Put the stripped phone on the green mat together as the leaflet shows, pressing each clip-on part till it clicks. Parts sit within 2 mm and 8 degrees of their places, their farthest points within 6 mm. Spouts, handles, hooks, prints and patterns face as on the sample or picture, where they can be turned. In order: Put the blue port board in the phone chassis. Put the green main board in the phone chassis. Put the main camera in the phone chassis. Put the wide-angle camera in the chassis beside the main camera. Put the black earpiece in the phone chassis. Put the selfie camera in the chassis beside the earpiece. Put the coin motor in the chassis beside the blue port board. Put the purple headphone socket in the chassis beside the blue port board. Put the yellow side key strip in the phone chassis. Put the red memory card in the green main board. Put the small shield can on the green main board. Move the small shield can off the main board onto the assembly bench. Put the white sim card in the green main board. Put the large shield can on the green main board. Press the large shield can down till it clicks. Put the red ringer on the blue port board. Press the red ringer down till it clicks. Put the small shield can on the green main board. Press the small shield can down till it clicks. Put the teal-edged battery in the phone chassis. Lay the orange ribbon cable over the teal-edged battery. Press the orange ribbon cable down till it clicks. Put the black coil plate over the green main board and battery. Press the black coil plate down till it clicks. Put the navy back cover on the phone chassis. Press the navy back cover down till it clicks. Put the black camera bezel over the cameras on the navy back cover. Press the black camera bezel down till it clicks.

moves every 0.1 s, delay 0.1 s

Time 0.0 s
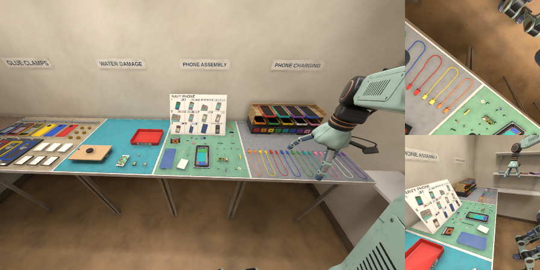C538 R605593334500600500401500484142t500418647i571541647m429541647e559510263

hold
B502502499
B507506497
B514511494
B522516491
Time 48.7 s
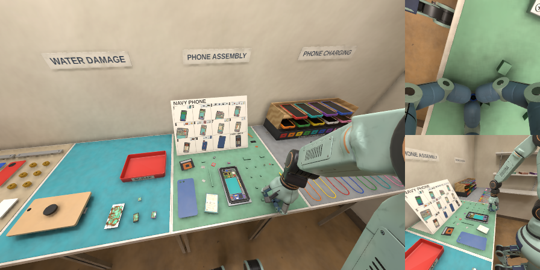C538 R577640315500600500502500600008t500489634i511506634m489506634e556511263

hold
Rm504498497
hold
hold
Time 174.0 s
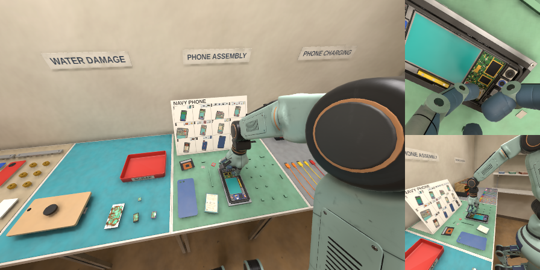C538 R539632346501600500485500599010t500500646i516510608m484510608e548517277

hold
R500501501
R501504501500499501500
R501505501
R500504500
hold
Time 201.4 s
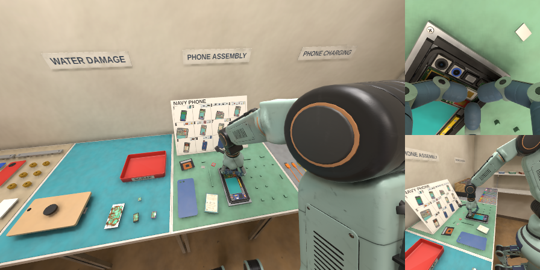C538 R541637350520598505596480521014t500485633i513507633m487508633e545520282

R501500500500507500500
hold
hold
hold
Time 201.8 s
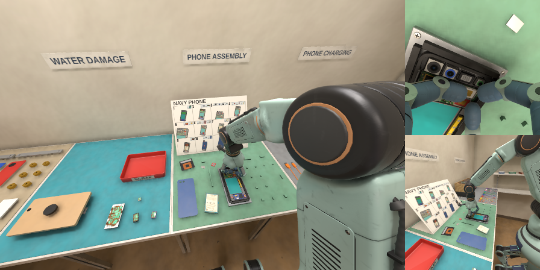C538 R541637350520598503597480513014t500485633i513507633m487508633e545520283

R500499500
R499497501
R497493502
R495491503
R496494503
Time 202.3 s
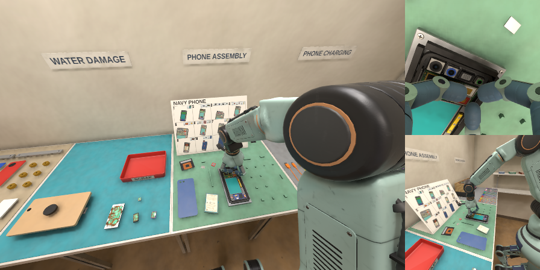C538 R540634351520598503597480513014t500485633i513507633m487508633e545520282

R499498501
hold
hold
R493497502499493501500t500495500i505503500m495503500
R484495505497485502500
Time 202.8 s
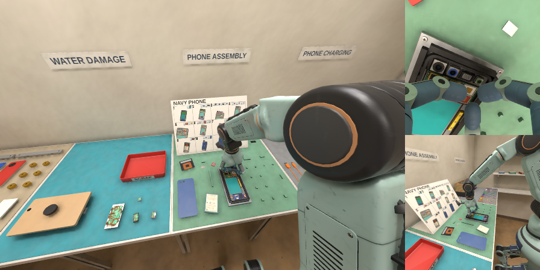C538 R540634351520598503597480514015t500485633i513508633m487508633e544520282

R476497507496477503500m496502500
R470499508494471504500
R467500509494469505500
R466500509495468505500
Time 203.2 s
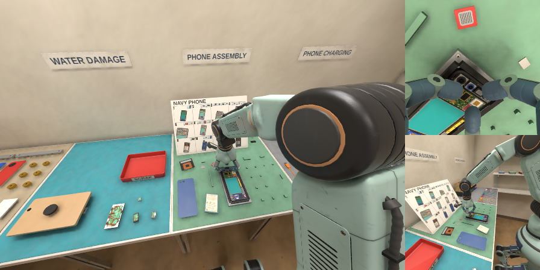C538 R530632354515599502588486545025t500480633i517510633m482510633e542521284

R466500509496467505500
R466500509497467505500
R468501509497468506500
R469502508498469506500
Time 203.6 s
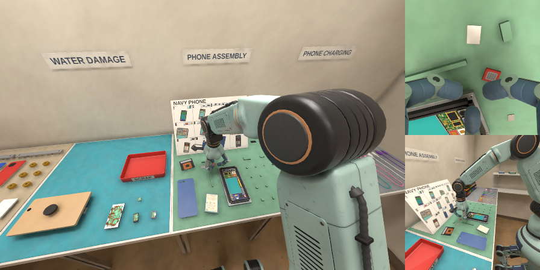C538 R513632358506600501552496585025t500480633i518510633m482510633e537526289

R475507507499475504500
R482510505499482503500
R491507503500491502500
hold
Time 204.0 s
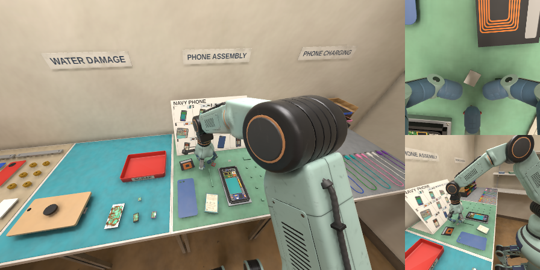C538 R503635361501600500521500598025t500480633i518510633m482510633e534529292

R500500499
hold
hold
R500501500499500500500
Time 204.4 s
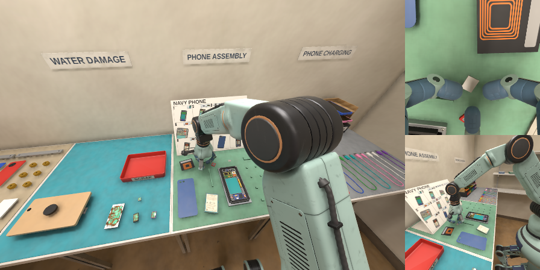C538 R503636361500600501521499598025t500480633i518510633m482510633e534529292

R500502499
R500503499
R500504499
R500505500
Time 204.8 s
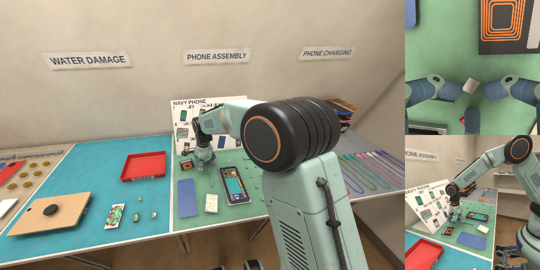C538 R503637360500600500521500598025t500480633i518510633m482510633e534529292

R500505500
R500505500
R500505500
R500505500
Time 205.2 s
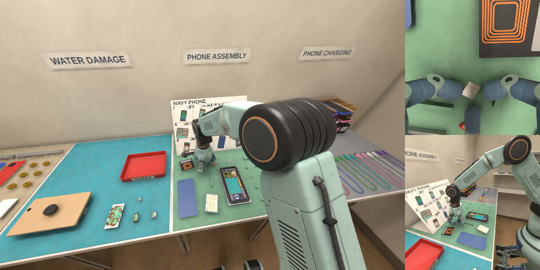C538 R503639360500600500521500598025t500480633i518510633m482510633e534530293

R500505500
R500504500
R500503500
hold
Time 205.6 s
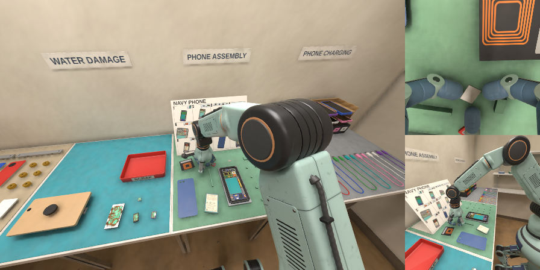C538 R503641360500600500521500598025t500480633i517510632m482510633e533531294

hold
Rt500505500i496497500m504498500
R500501500
Rt500505500m504498500
Rt500504500i496498500m504498500
Rt500501500i498499500m502499500
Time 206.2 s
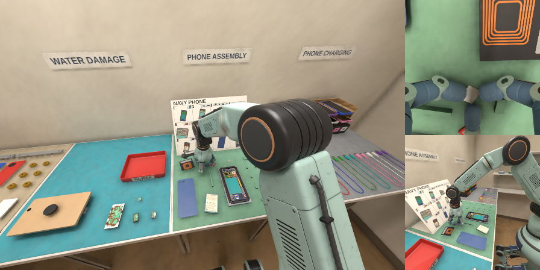C538 R503641360500600500521500598016t500485633i514508632m486508632e533531294

Rt500501498i497499498m503498498
Rt500502497i495497496m505497496
hold
hold
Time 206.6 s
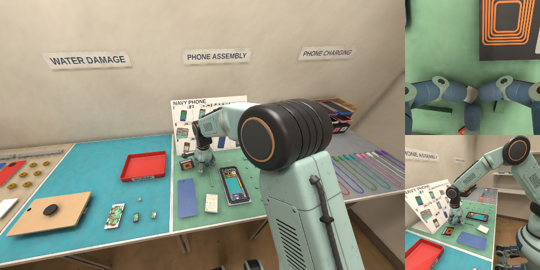C538 R503641360500600500521500598016t500484632i514508632m486508633e533531294

hold
R500497500
R501492500
R505485498500498501500
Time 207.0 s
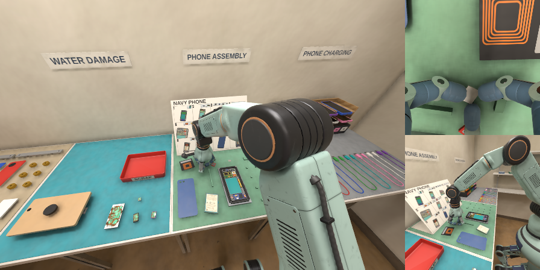C538 R503639360500600500521500598016t500484632i514507632m486508632e534530293

R512479495500495501500
R527483489500490500500
R540491483500485500500
R547497481500482500500
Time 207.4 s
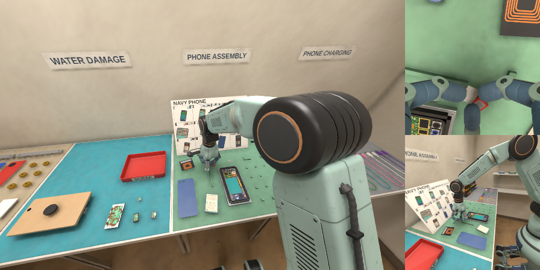C538 R514633356499600500507500600016t500484632i514507632m486508632e540524286

R546500481499482500500
R536507484499486500500
R523511490500491500500
R511508495500496499500
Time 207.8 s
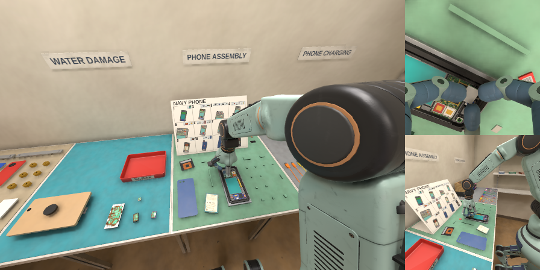C538 R530635349498600500485500599016t500484632i514507632m486508632e546520281

R504503498
hold
R500500501500500500500
hold
hold
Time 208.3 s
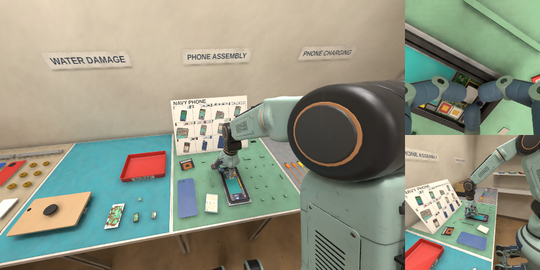C538 R531636349499600500484500599016t500484632i514507632m486508632e546520282

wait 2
R499501499
R499502499
R500502500500500499500
hold
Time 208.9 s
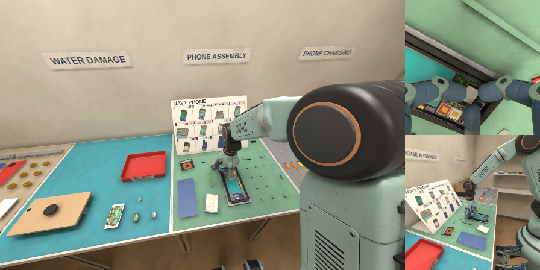C538 R531636348500600500484500599016t500484632i514507632m486508632e546520282

R500501500
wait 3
Rt500501500i498499499m502499499
Rt500501500i499500500m501500500
Rt500498500i502501500m498501500
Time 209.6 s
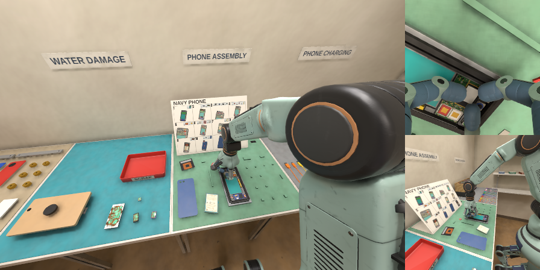C538 R531637348500600500484500599016t500484632i514507632m486508632e546520282

Rt500496500i503502500m497502500
hold
Rt500498500
hold
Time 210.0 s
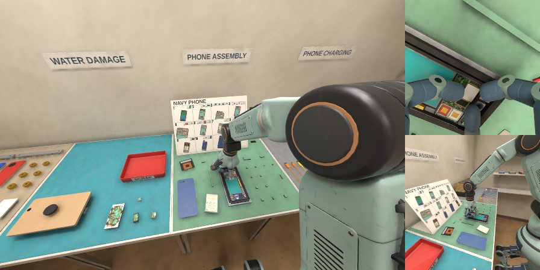C538 R531637348500600500484500599021t500481632i516509632m484509633e546520282

hold
Ri501500500
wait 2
R500498500
R500496500
R500493500i500501500
R500492500
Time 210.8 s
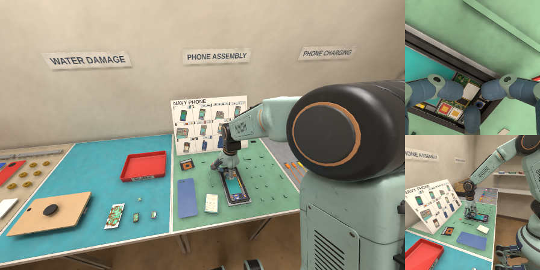C538 R531636348500600500484500599023t500480632i517509632m483510633e546520281

R500495500
hold
R500500500
hold
Rt500505500i496498500m505498500
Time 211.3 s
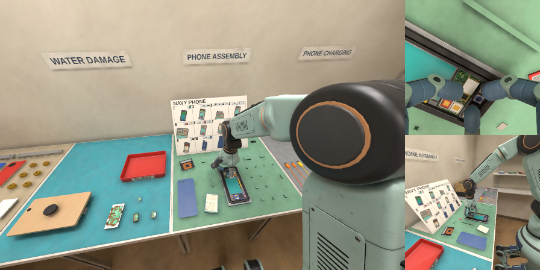C538 R531634348500600500484500599023t500480632i517510632m483510633e546519280

R500503499501500502500
R501505499503500504500
R501505498503500504500t500504500i496498500m504497500
R501505498502500503500t500504500i496498500m504497500
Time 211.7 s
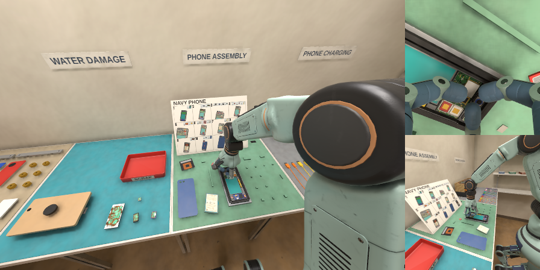C538 R531635348496600503484497599013t500486632i513508632m488507633e547519280

R500503499502500502500t500504500i496498500m504497500
Rt500504500i496498500m505497500
Rt500504500i496497500m505497499
R500500500t500504500i496497500m505497499
